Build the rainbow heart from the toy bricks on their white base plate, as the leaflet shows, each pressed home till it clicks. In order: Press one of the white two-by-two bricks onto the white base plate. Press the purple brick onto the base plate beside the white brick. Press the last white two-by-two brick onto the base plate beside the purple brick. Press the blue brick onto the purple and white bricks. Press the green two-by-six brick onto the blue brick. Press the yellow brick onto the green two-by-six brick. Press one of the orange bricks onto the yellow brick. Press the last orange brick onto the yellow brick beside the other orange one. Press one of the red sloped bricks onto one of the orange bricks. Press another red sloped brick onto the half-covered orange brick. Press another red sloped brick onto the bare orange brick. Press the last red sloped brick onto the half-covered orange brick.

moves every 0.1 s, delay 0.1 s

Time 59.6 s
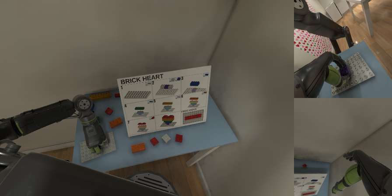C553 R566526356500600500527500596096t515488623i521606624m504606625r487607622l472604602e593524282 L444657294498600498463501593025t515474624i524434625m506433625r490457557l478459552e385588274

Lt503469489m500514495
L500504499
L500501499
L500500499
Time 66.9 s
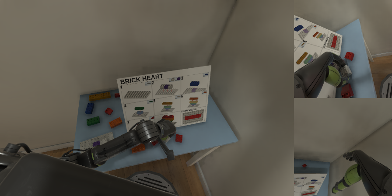C554 R566526356500600500527500596096t515488623i521606624m504606625r487607622l472604602e592524282 L525652301500600500419500441028t515475624i523432625m506433625r490460564l479461557e436626266

L465461496500522500500t501488497m500506498r500500497l501499498
L452474493500529500500i500506499l500500498
L444488492499532501500r500500497l500500498
L444496492499533501500r500500497l500500498
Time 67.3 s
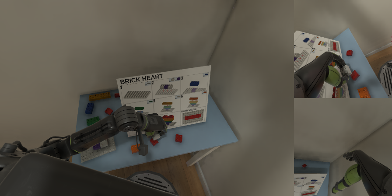C554 R566526356500600500527500596096t515488623i521606624m504606625r487607622l472604602e593524282 L506640299499600501403500477027t515475624i524432625m507433625r490460561l479460555e414615275

L446498492499533500500
L449499493499533500500r500499497l500499498
L451499494499533500500
L452499494499533500500
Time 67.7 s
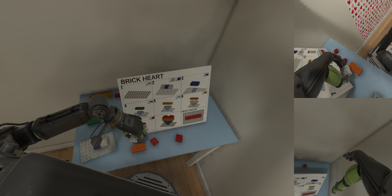C554 R566526356500600500527500596096t515488623i521606624m504606625r487607622l472604602e593524282 L484640296499600501404499528027t515475624i524433625m507433625r491459557l479459552e392595277

L451499493500533500500r499499499l500499499
L449499493500533500500
L446500492499533501500
L444500492499533501500r500499499
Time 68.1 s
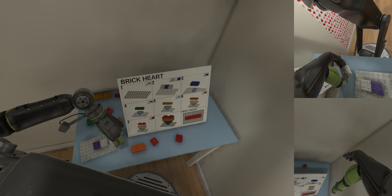C554 R566526356500600500527500596096t515488623i521606624m504606625r487607622l472604602e593524282 L461640293500600501429499570027t515475624i524433625m507433625r490458557l478458552e383580276

L443502492500531501500
L447508492500526501500
L456513493499520501500
L472517496499513501500
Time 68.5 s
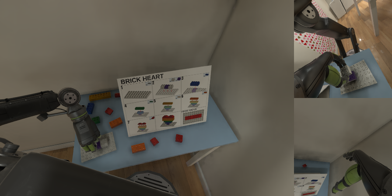C554 R567526356500600500527500596096t515488623i521606624m504606625r487607622l472604602e593524282 L439643291500600501461500592027t515475624i524433625m507433625r490458556l478458551e378569273

L487518498500506501500
L496512498
hold
hold
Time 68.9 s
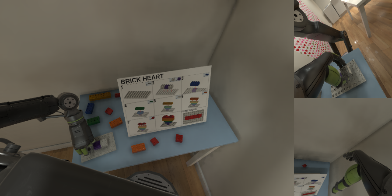C554 R567526356500600500527500596096t515488623i521606624m504606625r487607622l472604602e593524281 L435649290500600500466500594027t515475624i524433625m507433625r490458556l478458551e378571273

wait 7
L501499499
hold
hold
L503505500498502500500
L504512501496503499500
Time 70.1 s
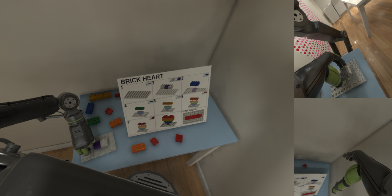C554 R567526356500600500527500596096t515488623i521606624m504606625r487607622l472604602e593524282 L436649290500600500466500594027t515475624i524433625m507433625r490458556l478458551e379573273

L504513501497502500500
L502511499
L501506499
hold
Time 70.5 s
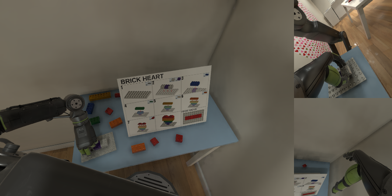C554 R567526356500600500527500596096t515488623i521606624m504606625r487607622l472604602e593524281 L437655291500600496469504595027t515475624i524433625m507433625r490458556l478458551e381579273

hold
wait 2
Lt502488498
hold
hold
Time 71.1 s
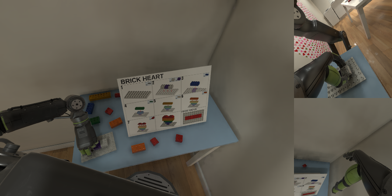C554 R567526356500600500527500596096t515488623i521606624m504606625r487607622l472604602e593524282 L437655291500600496469503595027t516475624i524433625m507433625r490458556l478458551e381579274

hold
L501500498501500500500
L501500498502500500500
L501500498
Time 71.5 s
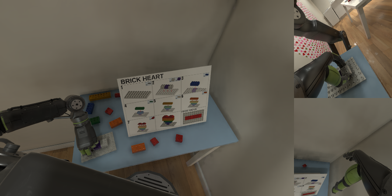C554 R567526356500600500527500596096t515488623i521606624m504606625r487607622l472604602e593524282 L437655291500600497469502595027t516475624i524432625m507433625r490458556l478458551e381578273

L502501499
L501502499
L500502499
L500502499
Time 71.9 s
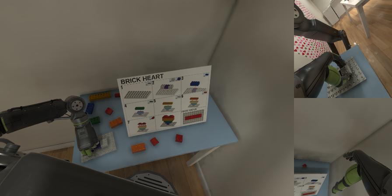C554 R567526356500600500527500596096t515488623i521606624m504606625r487607622l472604602e593524282 L437656291500600498469502595027t517475624i524432625m507433625r490458556l478458551e381579273

hold
hold
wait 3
L500504499t501480494i498510497m499509497
L500507499t502471489i498515495m499514495
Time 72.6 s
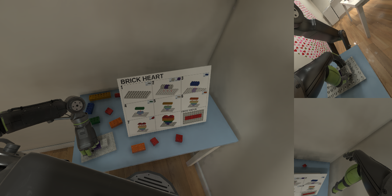C554 R566526356500600500527500596096t515488623i521606624m504606625r487607622l472604602e593524282 L437656291500600498469502595027t516475624i524433625m507433625r490458556l478458551e381579273

L500509498t503470489
L501509498i498516496m499515495
Lt502471490i498515496
hold
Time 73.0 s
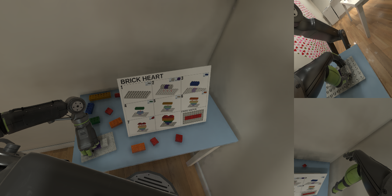C553 R567526356500600500527500596096t515488623i521606624m504606625r487607622l472604602e593524282 L437657291500600498469501595025t516474624i524433625m506434625r490458556l478458551e381580274

L501504499
L501501499
L501501499
L501501499
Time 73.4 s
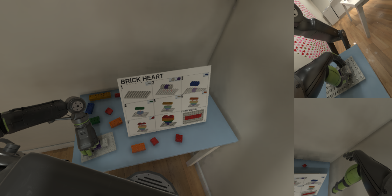C554 R567526356500600500527500596096t515488623i521606624m504606625r487607622l472604602e593524282 L437657291500600498469502595026t516474624i524433625m506434625r490458556l478458551e381579273

hold
hold
hold
hold
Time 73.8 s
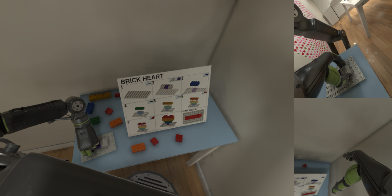C554 R567526356500600500527500596096t515488623i521606624m504606625r487607622l472604602e593524282 L437657291500600498469502595026t516474624i524433625m506434625r490458556l478458551e381579273

hold
L501500499t501485496i499508498m500508497
L501499499t500501500i500501500m500501500
Lt500502500i500498500m500498500
Lt500504500i500496500m500496500
Lt500509500i500489500m500488500r500501502l500501502
L501496499t500511500i500489500m500488500r500503503l500501504
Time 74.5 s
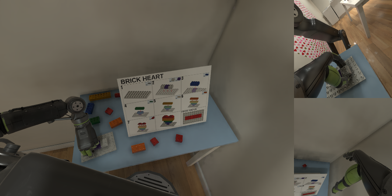C554 R567526356500600500527500596096t515488623i521606624m504606625r487607622l472604602e593524282 L437657291500600498469502595036t515479624i524428625m506428625r490458556l478459552e381579273

L500483499500499501500t500507500i500493500m500492500r500502506l500501503
L499468501500496500500r500501504l501502503
L497458512500486500500r500500503l501502503
L493456526500475500500r500500502l501501503
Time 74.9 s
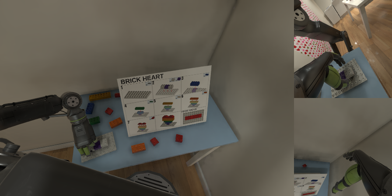C554 R567526356500600500527500596096t515488623i521606624m504606625r487607622l472604602e593524282 L436645293500600498460502592051t515486624i524421625m506420625r490460562l479461556e378571273

L489472540501469500500r500500502
L487493548501467500500r500500502l500500502
L486504551500465499500r500500502
L486509550501465499500r500500502
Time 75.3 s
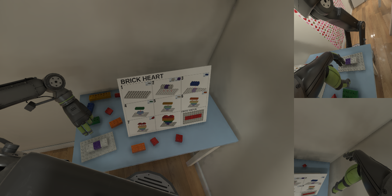C554 R567526356500600500527500596096t515488623i521606624m504606625r487607622l472604602e593524282 L431639313501600498421502561051t515486624i524421625m506420625r490460564l479461559e377565273

L486511550501466500500
L486511550501467501500
L487511548501471501500
L488512544501477501500
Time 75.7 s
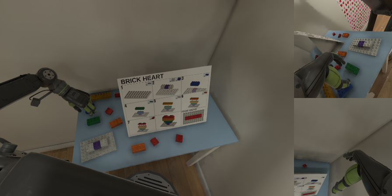C554 R567526355500600500527500596096t515488623i521606624m504606625r487607622l472604602e593524281 L425644335501600499401501517051t515486624i524421625m506420625r490460566l478461559e381574276

L491514533501485501500
L495513519501492501500
L498508508
L500502501
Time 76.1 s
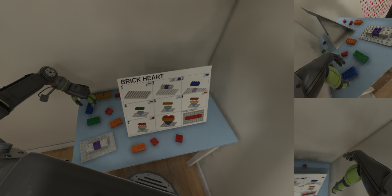C554 R567526355500600500527500596096t515488623i521606624m504606625r487607622l472604602e593524281 L422650346500600499400500502051t515486624i524421625m506420625r490460566l478461559e385581280

hold
hold
hold
hold
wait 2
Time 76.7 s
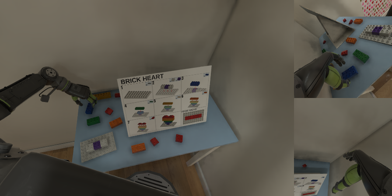C554 R567526355500600500527500596096t515488623i521606624m504606625r487607622l472604602e593524281 L422650346500600500400500502051t515486624i524421625m506420625r490460566l478461559e385581280

L500509500t500495500i500504500m500504500
L500518500501500500500t500492500
L500519499t500496500
L500515499t500490499i500505499m500505499r500500499
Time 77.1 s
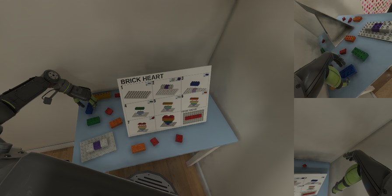C554 R567526355500600500527500596096t515488623i521606624m504606625r487607622l472604602e593524281 L422656346500600500400500502041t516481624i524424625m506424625r490460566l478461559e387584281

L500508499t499501500i500501500m500501500r500500501
Li500499500
Lr500500501
Lm500499500
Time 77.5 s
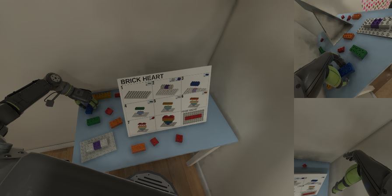C554 R567526355500600500527500596096t515488623i521606624m504606625r487607622l472604602e593524281 L422659346500600500400500502041t515481624i524425625m506425625r490460566l478461559e388585281

L501499499t500496500i500504500m500505500
L501500499m500505500
Lt500495500i500504500m500505500
Lt500496500i500504500m500505500
L500499498t500497500i500504500m500505500
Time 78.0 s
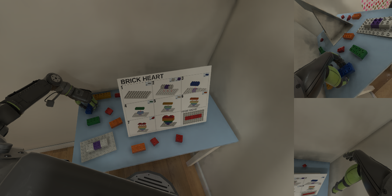C554 R567526355500600500527500596096t515488623i521606624m504606625r487607622l472604602e593524281 L422659346500600500400500502032t515477624i524429625m506430625r490460566l478461559e388586281

Lt500497500i500504500m500502500
Lt500502500i500504500m500499500
L501499499t500497499i500501500m500502499r500500499
L501497499t501491498i499502499m500505498r500499498l501499499
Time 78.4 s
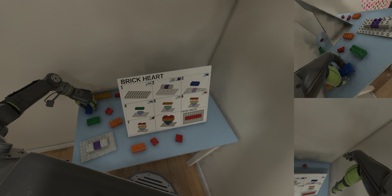C554 R567526355500600500527500596096t515488623i521606624m504606625r487607622l472604602e593524281 L422659346500600500400500502030t515477624i524433625m506432626r490460566l478461559e388586281

L501483499500501500500t501485497i499504499m500507498r500500497l501499497
L502468496500504500500t501487497r500500497
L507458483500513500500i500506499m500507498r500500497l501500497
L514456469500523500500r500500497
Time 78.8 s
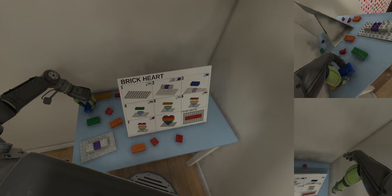C554 R567526355500600500527500596096t515488623i521606624m504606625r487607622l472604602e593524281 L423650345500600500400500507027t515474624i523432625m506433625r490460563l479460556e385580279

L519470457500530500500t501489498r500500497l500500498
L522486449500533500500r500500497l500500498
L523495447499535500500e495490496
L523499448499535500500r500499497l500499498e498495499
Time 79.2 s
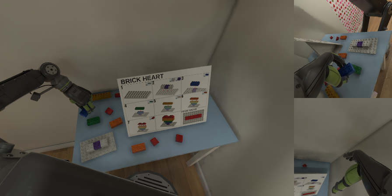C554 R567526355500600500527500596096t515488623i521606624m504606625r487607622l472604602e593524281 L431639326500600501414499550027t515475624i524433625m507433625r491460560l479460554e380572277

L523500447500534500500e500502498
L524502445499533500500e502507499
L522507451499528500500t501488497r499499499l500499499
L518513459500522500500
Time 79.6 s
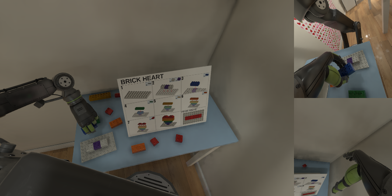C554 R567526355500600500527500596096t515488623i521606624m504606625r487607622l472604602e593524281 L440640303500600501449500586027t515475624i524433625m507433625r491459557l479459552e380574276

L512518473500514500500
L506519486499507500500r500499499
L503511495499503500500
L501503498
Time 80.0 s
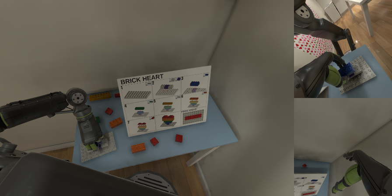C554 R567526356500600500527500596096t515488623i521606624m504606625r487607622l472604602e593524282 L444648293500600500466500594027t515475624i524433625m507433625r490458557l478459551e383580276

hold
hold
hold
hold
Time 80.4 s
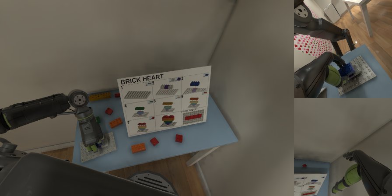C554 R567526356500600500527500596096t515488623i521606624m504606625r487607622l472604602e593524282 L444648293500600500466500594027t515475624i524433625m507433625r490458556l478459551e383580276

hold
L501503500499501500500
L501507501498502500500
L500506500
hold
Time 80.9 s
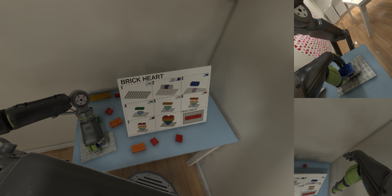C554 R567526356500600500527500596096t515488623i521606624m504606625r487607622l472604602e593524282 L444651294500600498468502595027t515475624i524433625m507433625r490458556l478459551e384582276

hold
hold
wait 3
L501500499500500499500
L502501499
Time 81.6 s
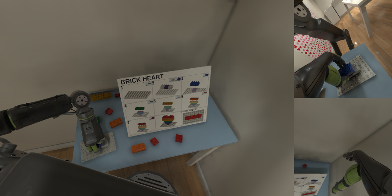C554 R567526356500600500527500596096t515488623i521606624m504606625r487607622l472604602e593524282 L444651294500600498468502595027t515475624i524433625m507433625r490458556l478459551e384582276

hold
L502500499
L501501499
L501502499
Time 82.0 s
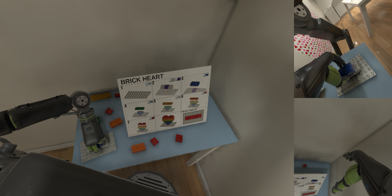C554 R567526356500600500527500596096t515488623i521606624m504606625r487607622l472604602e593524282 L445652294501600498468502595027t515475624i524433625m507433625r490458556l478459551e384583276

hold
L500501499
hold
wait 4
L500504499t502478494i498511497m499511496r500499501
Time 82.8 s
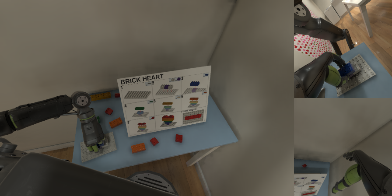C554 R566526356500600500527500596096t515488623i521606624m504606625r487607622l472604602e593524282 L444652294501600498468502595027t515475624i524433625m507433625r490458556l478459551e384583276

L500508499t504464486i497518494m499518492l500500501
L501511499t505459481i497521492m499521490r500499500
L501513499t505458481m499521491l500500499
L500512499
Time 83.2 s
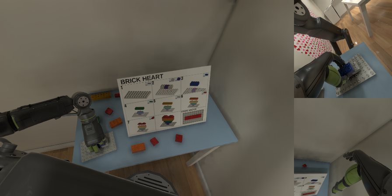C553 R567526356500600500527500596096t515488623i521606624m504606625r487607622l472604602e593524282 L444654294501600498468502595025t515474624i523434625m507434624r490457557l478459552e384584277

L500512499r500500499
hold
L500511499
L500505499
L500500499
L500499499
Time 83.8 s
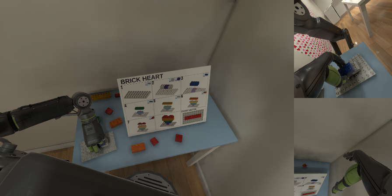C553 R567526356500600500527500596096t515488623i521606624m504606625r487607622l472604602e593524282 L444653294501600498468502595025t515474624i523434625m507434624r490457556l478459551e384583277

hold
hold
hold
hold
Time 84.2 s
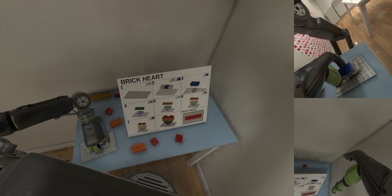C554 R566526356500600500527500596096t515488623i521606624m504606625r487607622l472604602e593524282 L444653294501600498468502595025t515474624i523434625m507434625r490457556l478459551e384583276

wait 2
L501499499t502477493i499510497m499511496
Lt500501500i500501500m500501500
Lt500502500i500498500m500498500
L501499499t500504500i500496500m500496500
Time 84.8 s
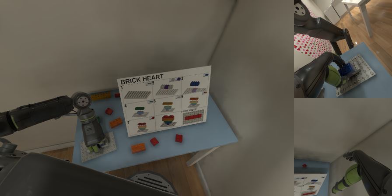C554 R567526356500600500527500596096t515488623i521606624m504606625r487607622l472604602e593524282 L445653294501600498468502595029t515477624i523433625m506433625r490457556l478459551e384583276

Lt500509499i500489500m500490500r500501502l500501501
L501496499m500490500r500500504l501502505
L500484499500499500500t500505500i500496500m500494500r500501504l500501504
L500469500500497499500t500500501m500499500r500503504l500501503
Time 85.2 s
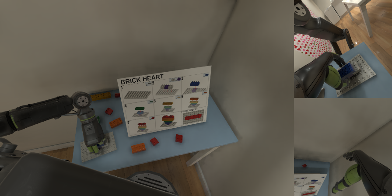C554 R567526356500600500527500596096t515488623i521606624m504606625r487607622l472604602e593524281 L445650294501600498467502595047t515485624i523423625m506423625r490458560l478460554e384582276

L503455507500491495500r500502504l501501504
L506451517500484490500r500502504
L511466533500479487500t500499500r500500502l501500504
L516485546501476485500i500499501r500500502l500500502
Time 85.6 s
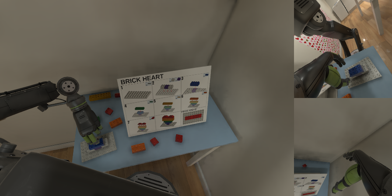C553 R567526356500600500527500596096t515488623i521606624m504606625r487607622l472604602e593524282 L448633302514599500449507585044t515483625i523424625m506424625r490460564l479461558e379571276

L519499551503474484500
L518507549505474485500r500500502
L518511546507474485500
L518511544509474486500e505516497
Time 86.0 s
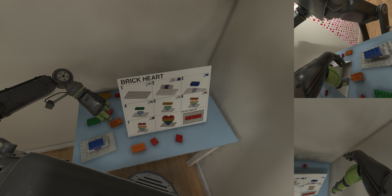C554 R567526356500600500527500596096t515488623i521606624m504606625r487607622l472604602e593524281 L457634324534593515423519561044t515483624i523423626m506424625r490460566l479461559e382578275

L518511545510473488500
L518512546511473489500
L520513549513473490500
L522513551514474491500
